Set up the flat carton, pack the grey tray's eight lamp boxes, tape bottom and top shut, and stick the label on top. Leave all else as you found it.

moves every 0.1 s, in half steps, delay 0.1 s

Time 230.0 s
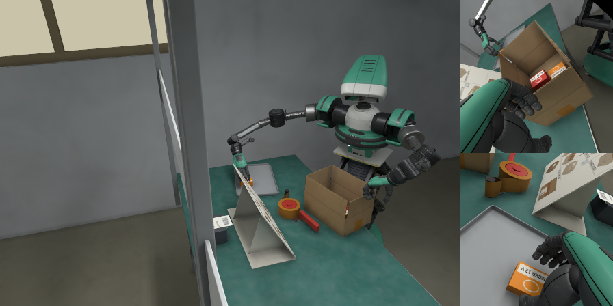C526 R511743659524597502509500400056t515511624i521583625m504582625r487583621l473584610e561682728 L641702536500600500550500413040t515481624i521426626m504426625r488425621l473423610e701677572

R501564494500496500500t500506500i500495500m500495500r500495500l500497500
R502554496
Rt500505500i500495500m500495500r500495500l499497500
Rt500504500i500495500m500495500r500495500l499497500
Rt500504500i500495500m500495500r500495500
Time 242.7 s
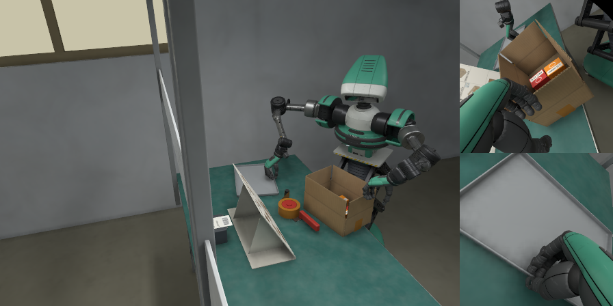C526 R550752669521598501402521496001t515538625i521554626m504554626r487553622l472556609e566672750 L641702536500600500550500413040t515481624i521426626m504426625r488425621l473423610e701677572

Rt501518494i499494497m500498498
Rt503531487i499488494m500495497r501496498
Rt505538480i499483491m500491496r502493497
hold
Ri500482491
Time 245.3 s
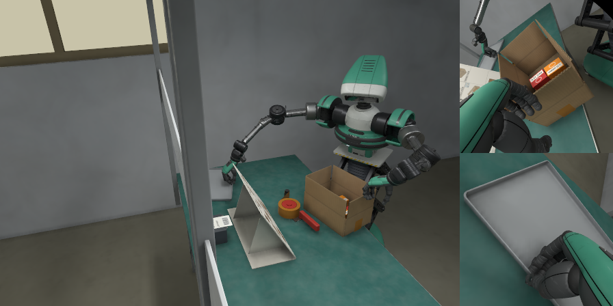C526 R487752660521598505405521477000t517541624i520554625m504551624r488546620l473551609e560677717 L641702536500600500550500413040t515481624i521426626m504426625r488425621l473423610e701677572

hold
hold
hold
Rt498527487i500485493m501497498 L495500504
R498496501t499510496i500495498m500499499 L492498509
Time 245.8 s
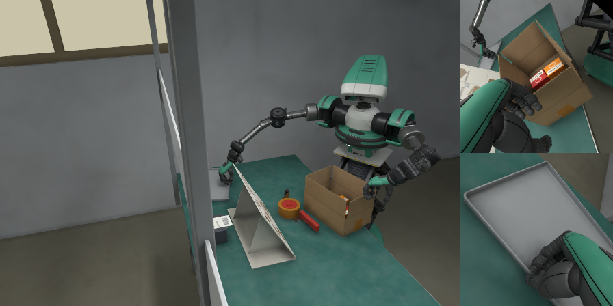C526 R485752659520598505405521477000t517541624i520554625m504551623r488546620l473551609e561678716 L641702536500600500550500413040t515481624i521426626m504426625r488425621l473423610e701677572

R498472501t500499500i500501500m500501500r500501500l500501500e499480506 L488498511
R502444499500498500500i499501500r500502500l500502500e498466514 L488498511
R520418493498492501500t499498500i500502500m500502500r500503500l500503500 L491498512
R545414487498482501500t499498500i500502500m500502500r500503500l500503500 L494498512
R571412478498470501500t499492500i500507500m500508501r500508500l500509500 L493496510
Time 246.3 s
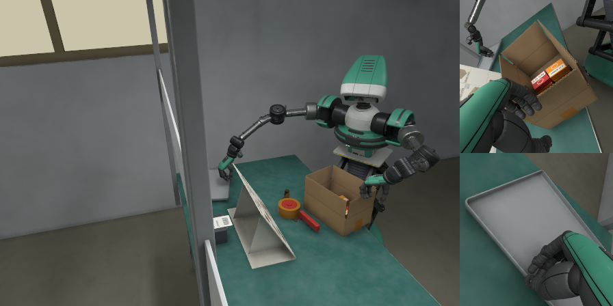C526 R487741658520598505406520473000t517539625i520556625m504552623r488548620l473554609e560670723 L638702539500600500550500413040t515481624i521426626m504426625r488425621l473423610e701678572

R590418471497462502500t499488500i500512500m500513501r500512501l499514500 L491498512
R603422464496458501500t499484500i501516500m500513501r500517501l500514500e511470562 L490500513
R607426463496456501500t499486500i501513500m500515501r500519501l500514500e510474547 L491500512
R610430464496454501500i501507500r500514501l500511500e510480540 L490498510
R611432462494452499500r500509501l500507500e509484533 L490496510
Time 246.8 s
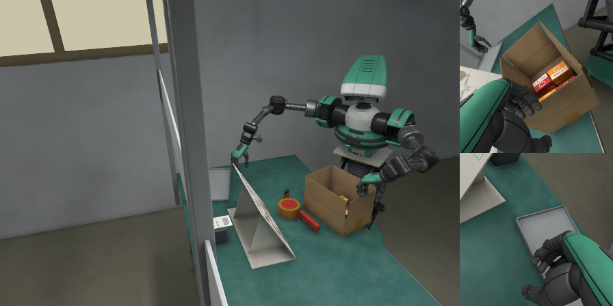C526 R510721650515599508420517442036t516522625i521574625m504570625r488569621l473572609e563662737 L636701542500600500550500413040t515481624i521426626m504426625r488425621l473423610e701678572

R616440462494450499500e505490524 L491500512
R616440459494450502500e505490514 L490498510
R617448460496450501500e504490505 L491500512
R621452458494450499500e501488494 L491496512
R624460458494448499500e499490488 L491498512
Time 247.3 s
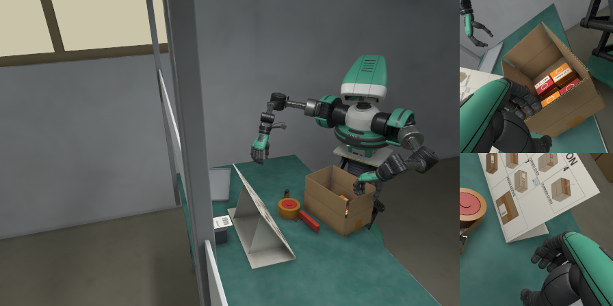C526 R539706640510599508451512413041t515519625i521575625m504574625r488575622l473577609e564660740 L633701545500600500550500413040t515481624i521426626m504426625r488425621l473423610e701679572

R625466457494448502500e499486481 L490498510
R625472457494448502500e497488475 L490498510
R627478456493446500500e496486468 L491498512
R628486458493446500500 L491498512
R628492458494446502500 L491498512
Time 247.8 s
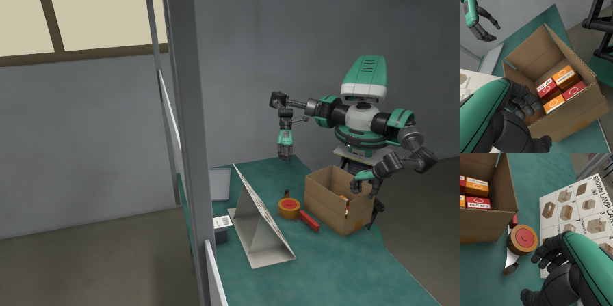C526 R570698629504600506495506400041t515519625i521575625m504574625r488575622l473577609e563656733 L631701547500600500550500413040t515481624i521426626m504426625r488425621l473423610e700680573

R628502458494446502500 L491498512
R627506456493446500500e497494435 L490498510
R627514456493446500500e500496426 L490500510
R619514459493450500500e503498423 L493500510
R578512475497468500500 L496500508
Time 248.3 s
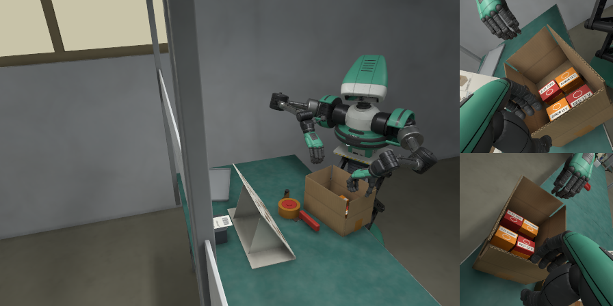C526 R602699618500600501542501409041t515519625i521575625m504574625r488575622l473577609e563655716 L628701550500600500550500413040t515481624i521426626m504426625r488425621l473423610e699681573

R530504490
R503500500499498498500
hold
hold
hold
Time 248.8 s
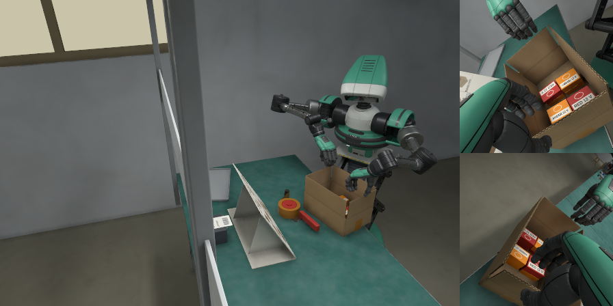C526 R609700616500600500550500414041t515519625i521575625m504574625r488575622l473577609e563655713 L628700551500600500550500413040t515481624i521426626m504426625r488425621l473423610e699681573

hold
L502500499
L502500499
hold
hold
R499524498t500506500i500495500m500495500r500494500l500495500 L499524498t500495500i500506500m500505500r500504500l500503500
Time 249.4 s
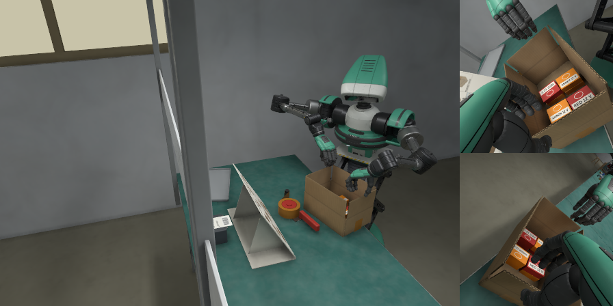C526 R609700616500600500550500414041t515519625i521575625m504574625r488575622l473577609e563655713 L628701550500600500550500413040t515481624i521426626m504426625r488425621l473423610e699681573

R498548497500502500500 L497548500
R499562498t500506500m500495500l500495500 L497560500t500495500i500506500m500505500r500504500l500503500
R500556500t500505500i500496500m500495500r500494500l500495500 L499554498t500496500i500506500m500506500r500504500l500504500
R501540502t499505500i500496500m500495500r500494500l500495500 L502540499t500496500i500506500m500505500r500504500
R501522502t499505500i500496500m500495500r500494500l500495500 L503522500t500496500i500506500m500506500r500504500l500504500
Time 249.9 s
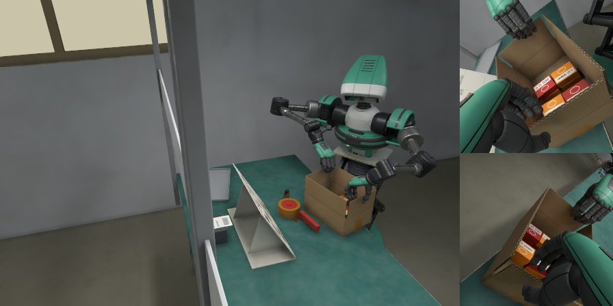C526 R609711615500600500549500413028t516525625i521569625m504568625r488568622l473571609e562659712 L627711550500600500550500413028t515475624i521433626m504432626r488430621l473427610e701685573

R500508500t500505500i500495500m500495500r500494500l500495500 L501508502t500496500i500506500m500506500r500504500l500505500
Rt500505500i500496500m500495500r500494500l500495500 Lt500496500i500506500m500506500r500504500l500505500
Rt500505500i500495500m500495500r500494500l500495500 Lt500496500i500506500m500506500r500504500l500505500
Rt500505500i500495500m500495500r500494500l500495500 Lt500496500i500507500m500506500r500504500l500506500
Rt500505500i500495500m500495500r500494500l500495500 Lt499496500i500507500m500506500r500504500l500506500
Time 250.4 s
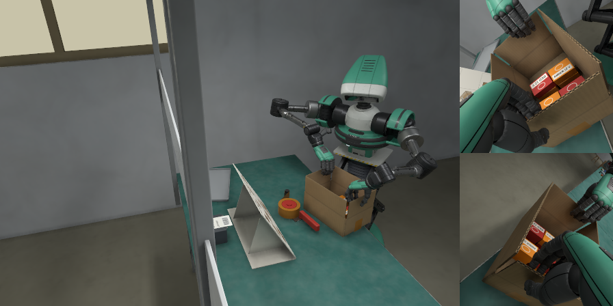C526 R609714615500600500550500413012t515534625i521562625m504560625r488558622l473562609e562661712 L628714550500600500550500413012t516469624i521443626m504442626r488437621l473435610e701687573

Rt500505500i500495500m500495500r500494500l500495500 Lt499495500i500506499m500506499r500504500l500506500
Rt500506500i500495500m500495500l500495500 Lt500495500i500503499r500504500l500506500
Rt500501499i500495500m500495500r500499499l500495500 Lt500495500m500503500r500504500l500506500
Ri500495500 Lt500499499i500503499m500501499r500506500l500507500
Rt500508498i500498499m500498499r500497499l500495500 Lt501492497i499507498m500503499r500510500l500508500
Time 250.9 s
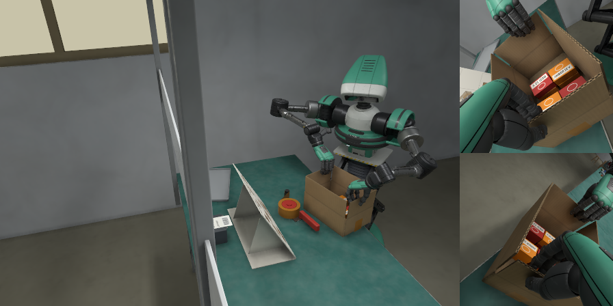C526 R609714615500600500550500413002t515537625i521554626m504553626r487553622l473554609e562661712 L627714550500600500550500413002t515464625i521447626m504448626r488443621l473444610e701687573

Rt501517495i499496498m501497498r500498499 Lt502484494i499512496m500505497r500509500
R501500502t502525492i499493496m501496497r500498499 Lt502479492i498514495m501506497
Rt503526490i499491496m501495497r501496498 Lr501503498l500502499
Rm500494497l501497499 Lt502478491m501506497r501504498
Rt503524490 Li500512495
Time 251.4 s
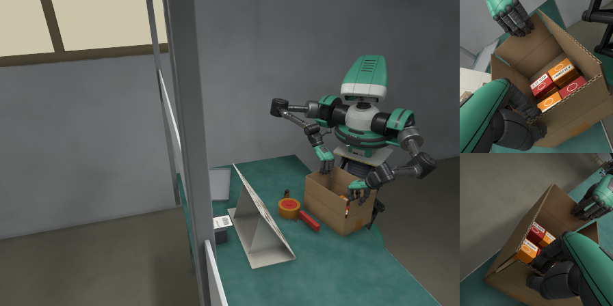C526 R609714616500600500550500413000t515539625i520552624m504553625r487553622l472553610e562661712 L627714550500600500550500413000t515463624i520450625m505449625r488450622l472451610e701687573

R500498500r501496499l502497499e501492502 Lr500503499
R500486500 L500486500m500505498
R499468498 L500468500
R490448497500498500500 L497446500500496500500
R478432497500494500500 L496432501500492500500r501504498l501501499
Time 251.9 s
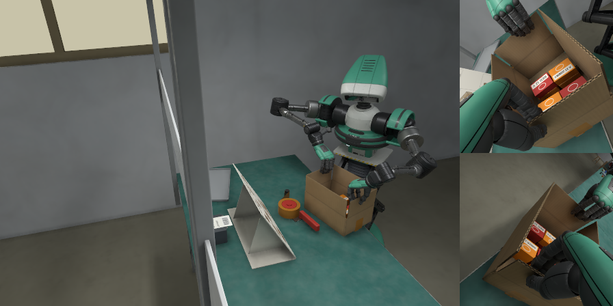C526 R609712615500600500550500413000t515539625i520552625m504553626r488553622l472552610e562659712 L627712550500600500550500413000t515463624i522450626m505449625r487450622l472451609e701686573

R458418491500488500500 L491416502500484500500
R443412487500482500500e504484489 L488410504500480500500e495460496
R437432482500478500500e504492482 L485432503501476502500
R437464482500478500500e503502478 L487464502500476500500
R444488482500480500500 L487486502500478500500
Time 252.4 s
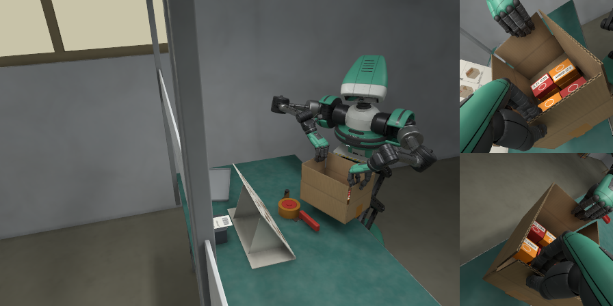C526 R596692612500600500563500422000t515539625i520552625m504553626r488553622l472552610e563657709 L625693550500600500563500422000t515463624i522450626m505449625r487450622l472450609e699677573

R451494484500484500500 L488494504500482500500
R464500489500488500500 L492500506501486502500
R474498492500492500500 L495496504501490502500
R486498495i500492497r500496498l501497498
Ll501500500
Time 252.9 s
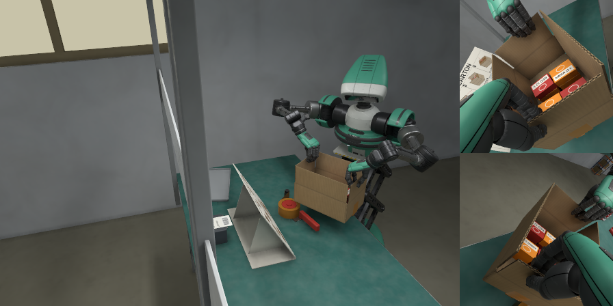C526 R586692609500600500573500431000t515539625i520552625m504553626r488553622l472552610e564659704 L622692551500600501572500431000t515463624i522450626m505449625r487450622l472450609e700678573

L501498502498498501500
hold
hold
hold
hold
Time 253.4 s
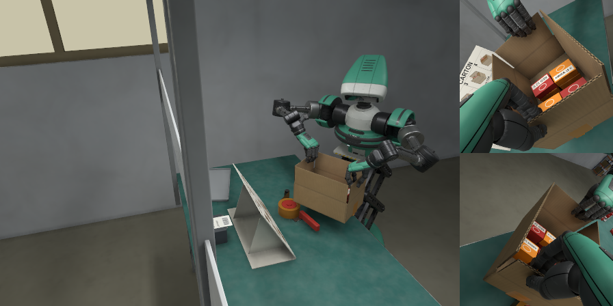C526 R586692608500600501573500431000t515539625i521552625m504553626r487553622l472552609e564659704 L622692551500600500573500431000t515463624i522450626m505449625r487450622l473450609e701678572

hold
L500496503r501505497
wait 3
B500500498
B499500490
B499500478
B498499465
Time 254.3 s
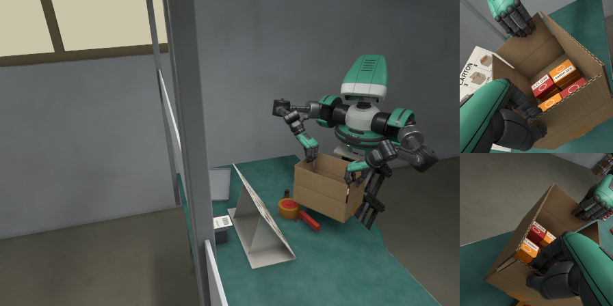C526 R585692609500600501572500430000t515539625i521552625m504553626r487553622l472552609e564659705 L621692552500600500572500431000t515463624i522450626m505449625r487450622l473450609e699678572

R500496503497502500500 B498499454
B497499443
B496499435
R501498502 B496499428
B496499423
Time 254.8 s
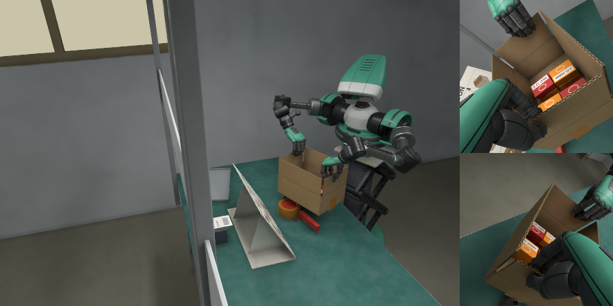C526 R571692632500600500557500418000t515539625i521552625m504553626r487553622l472552609e571659734 L595692568500600500557500418000t515463624i522450626m505449625r487450622l473450609e673678573

B496499419
B495499417
R501496502500502500500i499493497m501493496l502497499 B495499418
B495499421
B496499426
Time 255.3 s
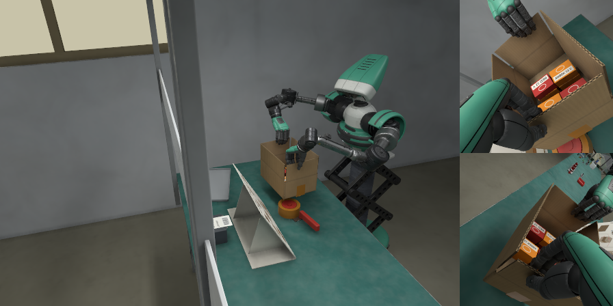C526 R560692668500600500531500405000t515539625i521552625m504553625r487553622l473552609e588659766 L564692601500600500531500405000t515463624i522450626m505449625r487450622l473450609e640678583

B496500432
B497499441
B497499450
B498499461
B498500473
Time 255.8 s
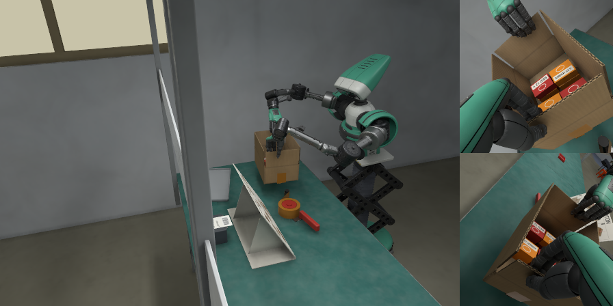C526 R558692697500600500509500400000t515539625i521552625m505553625r487553622l473552609e606659784 L548692630500600500510500400000t515463624i522450626m505449625r487450622l473450609e620678595

B500500486
hold
hold
Lt503478491l499500500
hold
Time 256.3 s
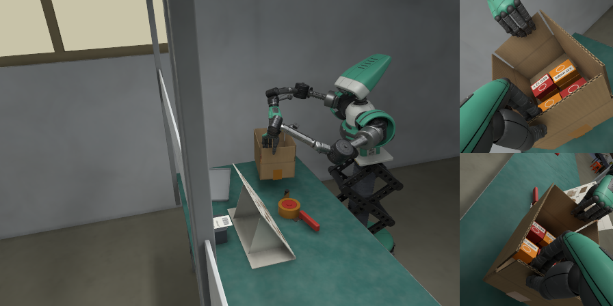C526 R558692701500600500506500400000t515539625i521552625m505553625r487553622l473552609e608659786 L546692635500600500506500400000t515463624i522450626m505449625r487450622l473450609e618678597

hold
hold
hold
R492498503500498500500 L500498503500496500500
R484498509500494500500 L499496506500492500500
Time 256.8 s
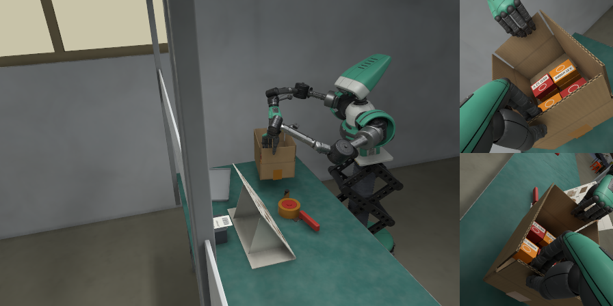C526 R558692701500600500506500400000t515539625i521552625m505553625r487553622l473552609e608659786 L546692635500600500507500400000t515463624i522450626m505449625r487450622l472449609e618678596

R474498512500490500500 L499496508500488500500r501506497l501501500
R465504513498488501500 L498504511500486500500
R456536518498486501500i500494497r501497499l500497499 L498536514500482500500
R451572518500484500500 L496572515500480500500
R461588514500486500500e483536473 L497588512500484500500
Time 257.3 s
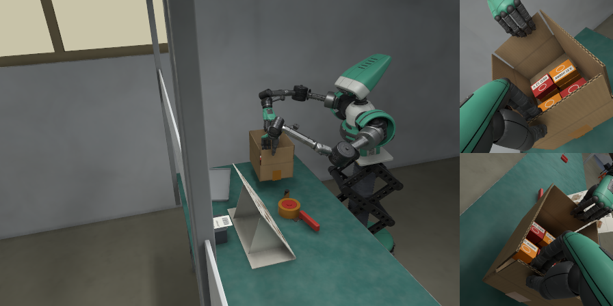C526 R549699705500600500519500402000t515539625i521553624m505553625r487553622l472552609e604664780 L545699638500600500520500402000t515463624i522450626m505449625r487450622l473450610e620683594

R474580509500490500500e490530483 L499580508501490502500
R489560506e495524494 L501562504501494502500
R497546502e496520498 L504544502
R500520500 L503520500
Ri499494498l502496499
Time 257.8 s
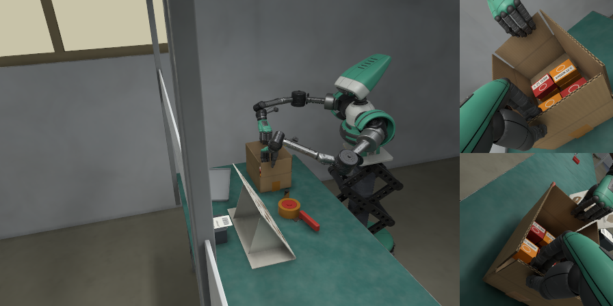C526 R545714707501600500524500403000t515539625i521553624m505553625r488553622l472552609e602670777 L545714639500600500525500403000t515463624i522450626m505449625r487450621l473450610e624690592

hold
L501498502
hold
hold
R503498500
hold
R501498502
Li498511495r502507496
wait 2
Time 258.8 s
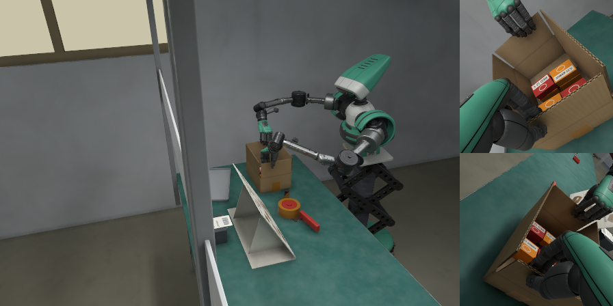C526 R545714707500600500524500403000t515539625i521553625m505553625r488553622l473552610e603670778 L545714639500600500524500403000t515463624i521450625m505449625r488450621l473450610e624690592

R501500502500500500500t501512496i500497499m500496498r500498499l501498499 L502500499500500500500t501489497i500506498m500502499r500503498
Rt500499500i500499500m500499500r500499500l500499500 Lt501500500i501500500m500501500r499500500l501500500
Ri500501500m500501500r500501500l500501500 Lt500501500i501499500m500499500r500499500l500499500
Rt500499500i500502500m500502500r500502500l500502500 L501500502t500501500i500499500m500498500r500498500l500498500
Rt500499500i500503500m500503500r500503500l501502500 Lt500501500i500498500m500497500r500497500l500497500
Rt500498500i500503500m500503500r500504500l499504500 Lt500502500i500497500m500497500r500497500l500496500
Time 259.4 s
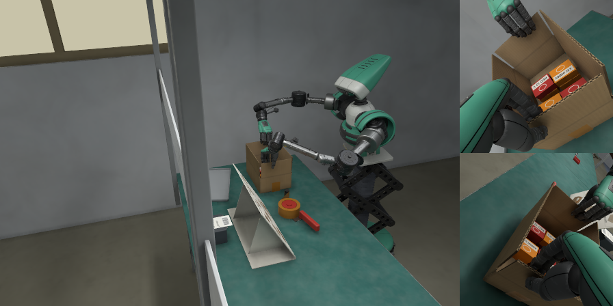C526 R545714707500600500524500403003t515537625i521554625m504555625r487554622l473553610e603670778 L545714639500600500524500403003t515466625i522448626m505448625r487448621l473448610e624690592

Rt500492499i500509500m500508500r500508499l500508500 Lt500508499i500486501m500490500r500489500l500490500
Rt500488499i500514500m500513500r500510499l500513500 L500498500t500513499i500484500m500488499r500484500l499481500
Rt500484499i500518500m500513499r500513499l500518500 Lt500516500i499481500m500484500r500481500
Rt500483500i500519501m500514500r500515500l500517500 Lt500517500i499482499m500483500r500481500l500484500
Rt500482500i500519500m500516500r500519500l499521499 Lt500518501i500482500m500481501r501486501l499481499
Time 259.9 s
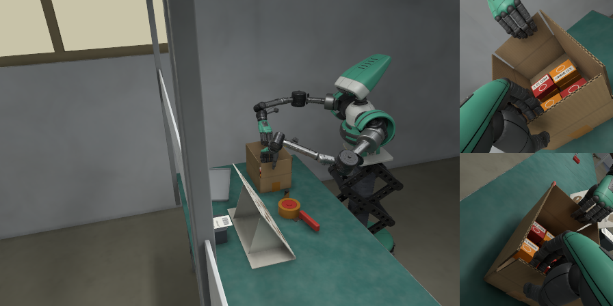C526 R545714707500600500524500403032t515523624i521571625m504569625r487568621l473570610e603670778 L545714639500600500524500403034t515480624i521430626m505432625r487429621l472429610e624690592

Rt500482500i500518500m500518501r500521500l500517499 Lt500518500i500482499m500480500r500485501l500482499
Rt500482500i500518500m500520501r500520500l500516497 Lt500518500i500483500m500480500r500483500l500483497
Rt501485501i500518500m500521500r500519500l501513495 Lt501517499i500483500m500481500r500480499l501487495
Rt500484498i500513498m500518499r500514500l500513494 Lt500513498i500488500m500483500r500482499l500487494
Ri500507499 Li500493499
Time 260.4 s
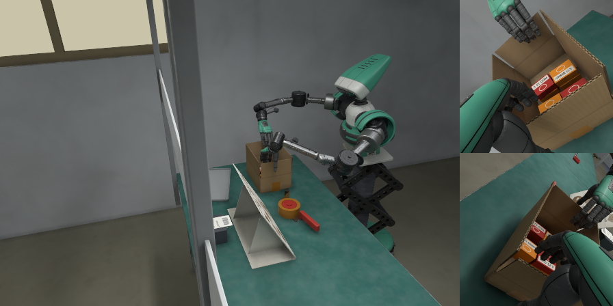C526 R545714707500600500524500403089t515496625i521601625m504598626r487599622l473594607e603670778 L545714639500600500524500403092t515508624i521400626m504402626r487402622l473404607e624690592

Rr500506500l499508496 Lt500503499i500496498r500494500
Ri500501500m500502500
hold
hold
hold
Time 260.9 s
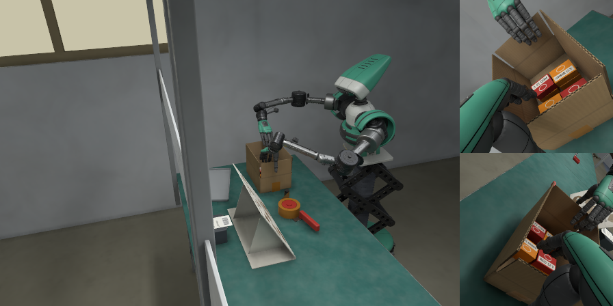C526 R545714707500600500524500403096t515488623i521604625m504607625r487607622l472604602e603670778 L545714639500600500524500403096t515512623i521399626m504394626r487393622l472396602e624690592

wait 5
R500498497 L500492500
R502498493 L500478500
R504498489 L502466499
R504498489498502501500 L502462496
R504498489 L504466489
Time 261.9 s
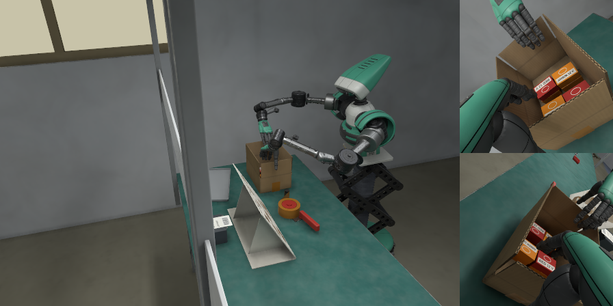C526 R546714705500600500524500403096t515488623i521604625m504607625r487607622l472604602e603670777 L545709639500600500524500403096t515512623i521399626m504394626r487393622l472396602e623688592

R504498492 L507472482500500503500
R504498489 L509478476
R504498489501502502500 L511484472500498503500
R504498489 L513492468498498504500
R504498492 L515496467498498504500e525494477
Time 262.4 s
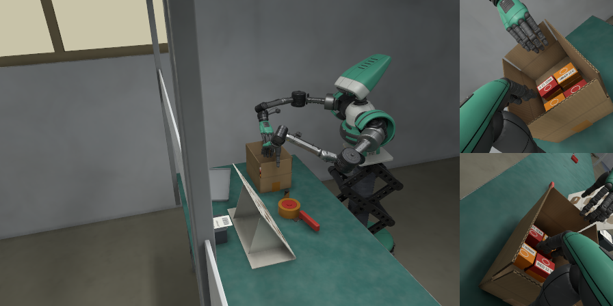C526 R546714703499600500522500403096t515488623i521604625m504607625r487607622l472604602e603670777 L547704632497600500525500403096t515512623i521399626m504394626r487393622l472396602e626686589

R504498489 L514498465498498504500e525494477
R504498489 L514500465501498504500
R504500489500502500500 L512504466501500504500
R503498490 L511504467498500504500
R504498492 L511510472
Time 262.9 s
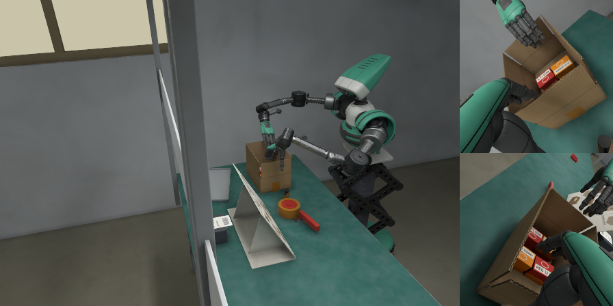C526 R547714700499600500522500402096t515488623i521604625m504607625r487607622l472604602e602670776 L550704624493600499526501403096t515512623i521399626m504394626r487393622l472396602e632686584

R506498491 L511518474500498503500
R504498489 L509524478
R504498489498502501500 L507528485
R503498490 L504532492498500501500
R504498492 L503536498
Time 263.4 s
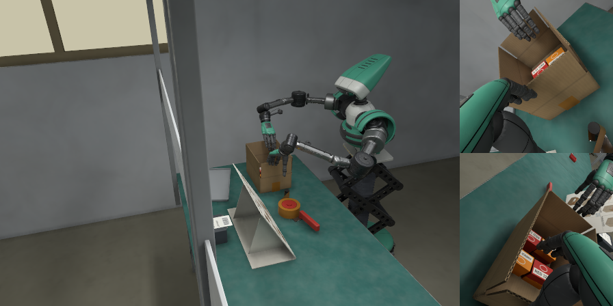C526 R548713697499600499521500402096t515488623i521604625m504607625r487607622l472604602e602670776 L552711619492600498527501404096t515512623i521399626m504394626r487393622l472396602e637688581

R503498490 L499526508
R504498489501502502500 L494510522
R505498484 L492498536
R507498472 L490496544
R510500460 L490504547
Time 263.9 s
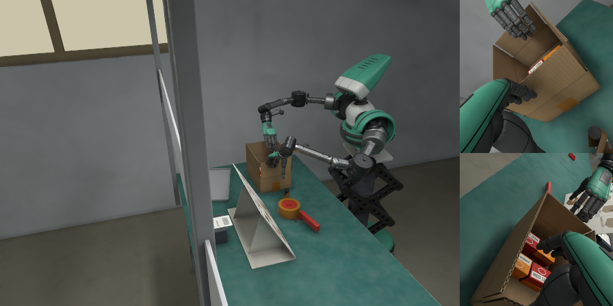C526 R549713693498600500520500402096t515487622i521604625m504607625r487607622l472604602e602669774 L551714625491600498527500404096t515512623i521399626m504397626r487393622l472396602e635690582

R511504454e493494473 L490516544m500496499
R513510453t501502501e493496473 L491528539
R513516450e493502473 L494536532m499494498
R514526452t501507502e491510472 L495542524i500494498
R510532456t501510503e493514473 L496544515i500493498m500495499
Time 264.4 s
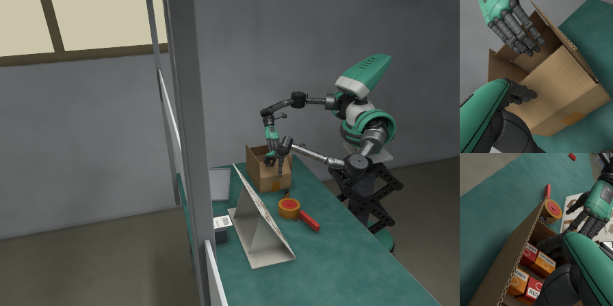C526 R552716682498600500520500402096t514481620i521604625m504607625r487607622l472604602e600669767 L549720634491600499527501404096t515513623i521398625m503394624r487393622l472396602e633693585

R509538461t501511504e495516476 L499540508i500495498
R508542467t501511503e496518481 L500538503i500498499
R507540475t501511503 L500530500m501500501
R504540482t501511503 L502524499m500502501
R503534488t501509502 L502516499m501504502
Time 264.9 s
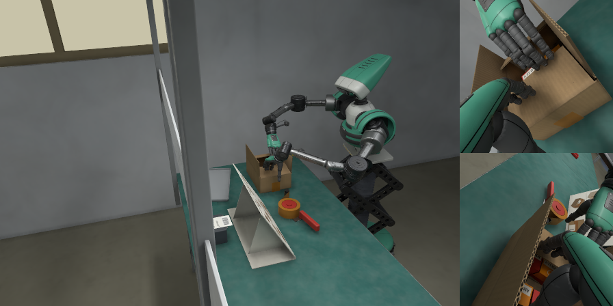C526 R554726675498600500520501402096t515488623i521604625m504607625r487607622l472604602e599673762 L548727635491600499527502404096t515513623i521394624m503388624r487393622l472396602e633695586

R500528493t501508502 Lm501505502
R500520497t500506501 Lm501506502
Rt500503500
Rt500501500m499501500 Lm500502500
hold
Lm500500499
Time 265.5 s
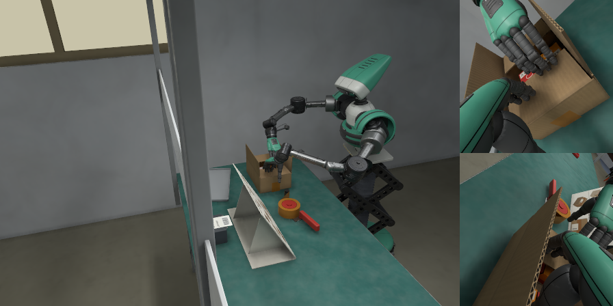C526 R554729674498600500520500402096t516490623i521604625m504605625r487607622l472604602e599675762 L548728635491600498527501404096t515512623i521394624m504394625r487393622l472396602e633695586

Rt500502500
Lm500499500
Rm500502500 L496500501
Rt500503501
hold
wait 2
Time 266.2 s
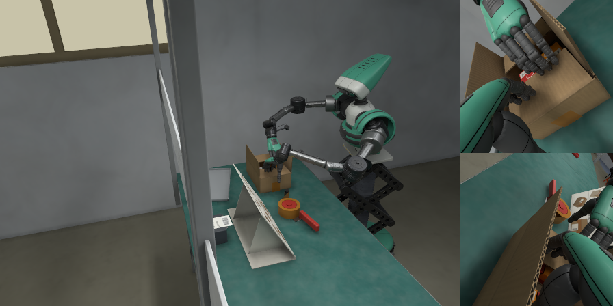C526 R554729674498600500520500402096t516491623i521604625m504606625r487607622l472604602e599675762 L548728635491600498527500404096t515512623i521394624m504393625r487393622l472396602e633695586

hold
Rt499502500
Rm499502500 L497490500
L491450502501500504500e492478499
L483408500499500508500
L476386498497500512500
L466394495497500512500
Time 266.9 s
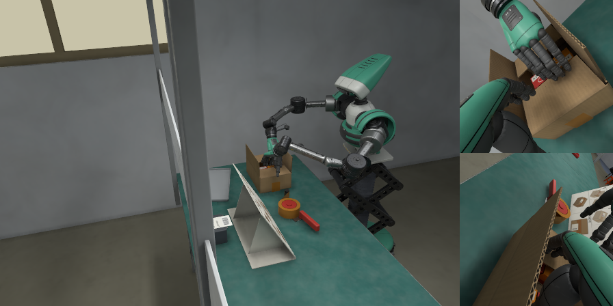C526 R554729674498600500520500402096t515491623i521604625m503607625r487607622l472604602e599675762 L545713635486599497527501404096t515512623i521394624m504393625r487393622l472396602e630690587

L444416484496500515500
Rm500501500 L419446475495500516500
L406482467496500518500
Rt500503501m501501500 L415518469496500518500
L452566478
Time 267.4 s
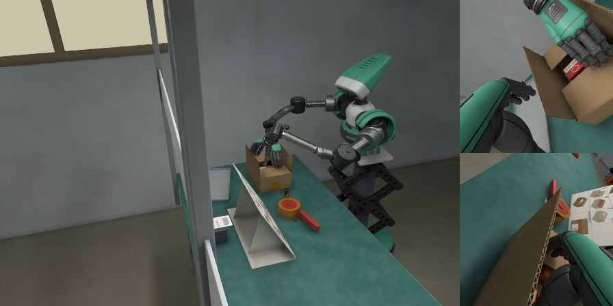C526 R554729674498600500520500402096t515491623i521604625m504607625r487607622l472604602e599675762 L525702629473596494527502404096t515512623i521394624m504393625r487393622l472396602e619683596

L492588493e518536487
Rt500502501 L524564502
L536520508499500496500
L540500510503500488500
Rt500502500 L543506511505500479500
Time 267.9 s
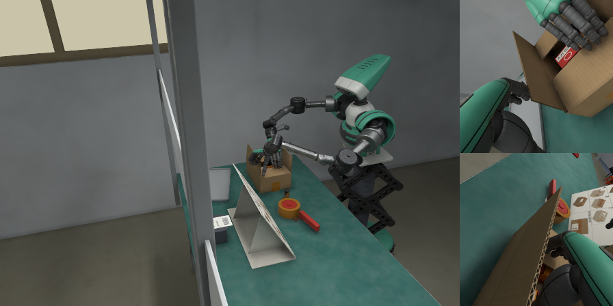C526 R554729674498600500520500402096t516491623i521604625m504607625r487607622l472604602e599676762 L529713629474596494527501404096t515512623i520394624m504393625r487393622l472396602e623689592

Rm500500501 L544514512507500475500i502500500
Rt499501500 L544522512507502475500
Rt499502500 L541532512507502475500
Rm499500500 L537540510505504476500i504500500
Rt498502500 L529546509503504480500i505500500
